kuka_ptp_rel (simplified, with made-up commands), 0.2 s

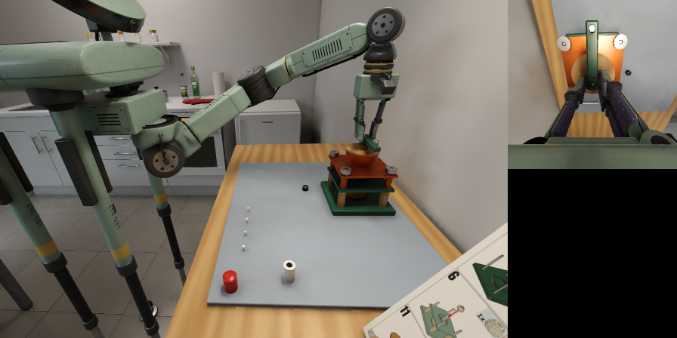R joints -35 117 82 61 69 110 59, 807 1 226, 0 0 -100, -100 3 0, 22. Torso joints 611. Base. Camera 551 -617 429, -7 89 -45, 100 6 -4

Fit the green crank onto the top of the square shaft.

PTP_REL {A1 -0.45, A2 -0.41, A3 0.17, A4 1.04, A5 0.03, A6 -0.67, A7 -1.40}
GRIP(12.4)
